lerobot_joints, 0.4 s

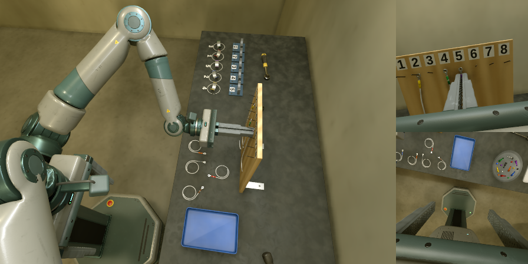R joints 118 10 -57 104 -51 115 -69, 361 1 1350, 0 0 -100, 0 -100 0, 128. L joints -54 131 26 128 -20 -70 -45, 718 323 1157, 100 -5 0, -5 -100 0, 4. Torso joints 719. Base. Camera 592 -57 1842, -7 47 -88, 100 8 -3
{"right_j1.pos": 117.7, "right_j2.pos": 10.0, "right_j3.pos": -57.3, "right_j4.pos": 103.7, "right_j5.pos": -50.8, "right_j6.pos": 115.0, "right_j7.pos": -69.0, "right_grip.pos": 100, "left_j1.pos": -54.2, "left_j2.pos": 131.3, "left_j3.pos": 25.8, "left_j4.pos": 127.6, "left_j5.pos": -20.3, "left_j6.pos": -70.4, "left_j7.pos": -45.3, "left_grip.pos": 3, "t1.pos": 719.4, "forward.pos": 0.0, "left.pos": 0.0, "turn_left.pos": 0.0}

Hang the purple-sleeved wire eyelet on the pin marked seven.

{"right_j1.pos": 117.7, "right_j2.pos": 10.0, "right_j3.pos": -57.2, "right_j4.pos": 103.7, "right_j5.pos": -50.7, "right_j6.pos": 115.0, "right_j7.pos": -68.9, "right_grip.pos": 100, "left_j1.pos": -53.4, "left_j2.pos": 130.9, "left_j3.pos": 25.5, "left_j4.pos": 128.7, "left_j5.pos": -20.0, "left_j6.pos": -70.8, "left_j7.pos": -45.8, "left_grip.pos": 0, "t1.pos": 719.3, "forward.pos": 0.1, "left.pos": 0.1, "turn_left.pos": 0.0}
